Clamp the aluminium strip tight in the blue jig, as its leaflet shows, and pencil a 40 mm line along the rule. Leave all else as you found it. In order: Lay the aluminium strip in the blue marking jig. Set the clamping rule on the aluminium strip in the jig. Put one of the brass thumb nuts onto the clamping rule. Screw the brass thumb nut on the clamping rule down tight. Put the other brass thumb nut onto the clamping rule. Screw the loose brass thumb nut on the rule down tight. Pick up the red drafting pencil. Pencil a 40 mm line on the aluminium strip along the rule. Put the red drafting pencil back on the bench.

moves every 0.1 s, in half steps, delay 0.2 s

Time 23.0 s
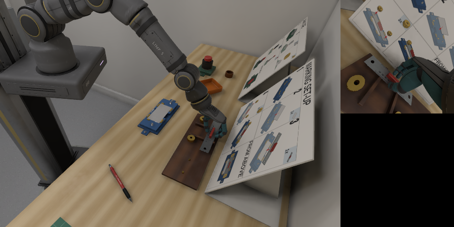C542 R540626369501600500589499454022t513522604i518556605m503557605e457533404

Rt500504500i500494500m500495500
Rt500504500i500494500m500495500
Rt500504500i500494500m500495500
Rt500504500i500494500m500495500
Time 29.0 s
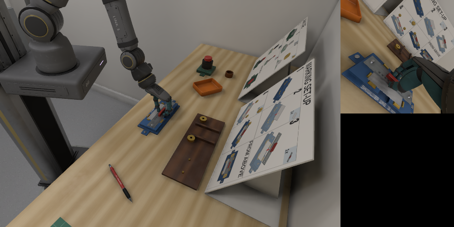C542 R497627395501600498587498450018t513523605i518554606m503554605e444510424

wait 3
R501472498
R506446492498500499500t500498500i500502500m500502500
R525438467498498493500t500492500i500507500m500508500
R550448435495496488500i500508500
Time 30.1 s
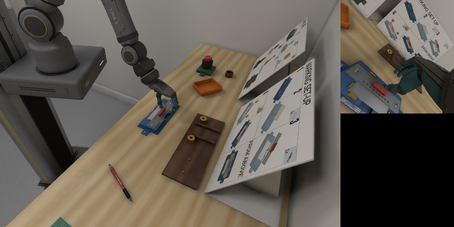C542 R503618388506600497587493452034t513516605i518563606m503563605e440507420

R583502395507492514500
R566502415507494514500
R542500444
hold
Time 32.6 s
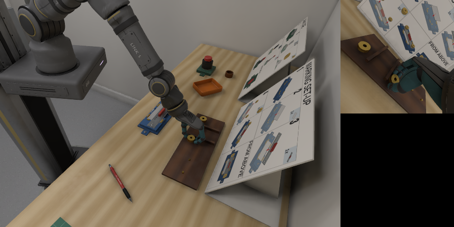C542 R522628365500600500590500457024t513521605i518557606m503558605e449524396

Rt500503499i500495499m500499500
Rt501509498i500493498m500498499
Rt501515496i499490497m500498498
R500498500t501513497i499493497
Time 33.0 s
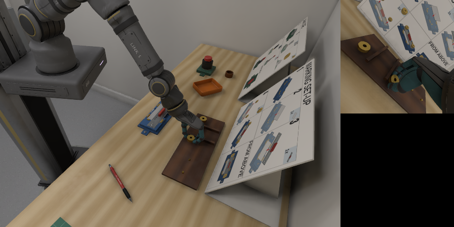C542 R522628364500600500590500457021t513521605i518554606m503554606e449524396

R500490500i499492498m501497499
R500480500i500491497
R500468500t501512497
R500460500
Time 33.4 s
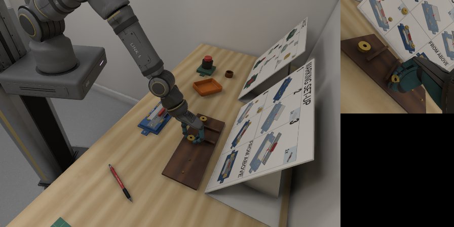C542 R522628365500600500590500457019t513523605i518554606m503555605e449524397

R500452500t501513497m500496499
R500450500m500496498
R500462500i499491497
Rt501514496
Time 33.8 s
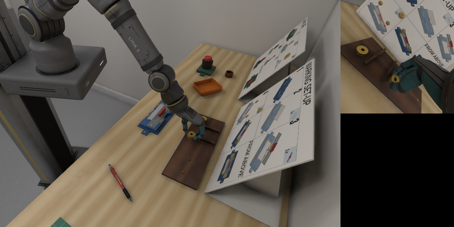C542 R522623365500600500590500457018t513523605i519553606m504555606e447521397

hold
hold
Ri499490497m500496499
hold
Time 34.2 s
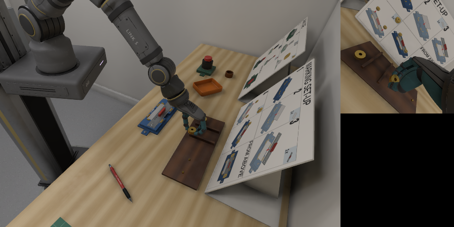C542 R522619365500600500590500457018t513523605i518553606m504555605e445518398

R498498499500498500500t502515496m500495499
R490498502498484499500i499489497m500495498
R479500509497466497500
R466500516495442496500
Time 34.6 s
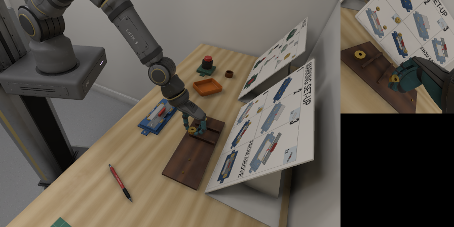C542 R522619365500600500590500457018t513523605i518553606m503555605e445518397

R456500521494426495500
R452496523492414494500
R452490520491408492500
R452486520492406491500
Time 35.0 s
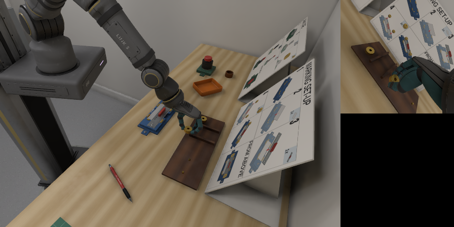C542 R517620367501600498599499483018t513523605i518553606m503554605e433520382

R452486517494406492500
R450486516494406492500
R450490516494406495500
R449496517497404497500
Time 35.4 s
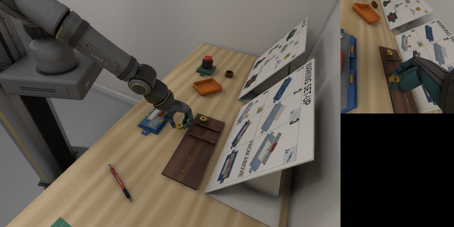C542 R510619370505600495597497524018t513523605i518553606m503554605e419529368

R449502520499404502500
R451506521499404504500
R449508523499404507500e515560492
R449510523499404510500
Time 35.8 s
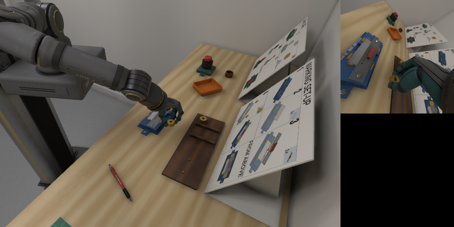C542 R503618372508600495575497566018t513523605i518553606m503554605e409543360

R449512523501404511500
R452512523501406511500
R455510522501410511500
R460508519501422511500
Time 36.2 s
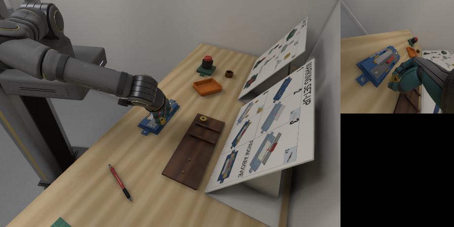C542 R496619376506600498536500593018t513523605i518553606m503554605e412551359

R467506517499436510500
R480504512501458508500
hold
hold
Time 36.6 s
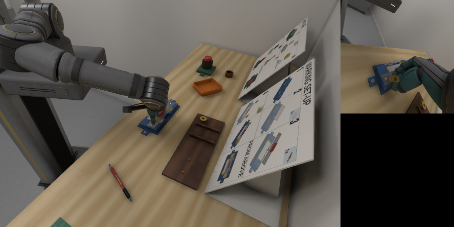C542 R489621378502600500494500600018t513523605i518553606m503554605e418553361

hold
hold
R500500500
R500502500
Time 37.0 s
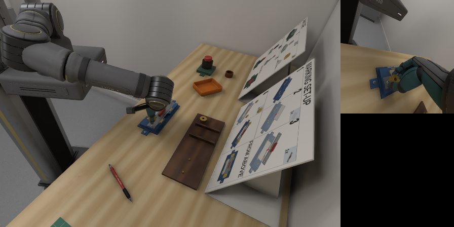C542 R488621379500600500484500599018t513523605i518553606m503554605e421553361

R500506500
R499512502
R499514502
R500514500
R500514500
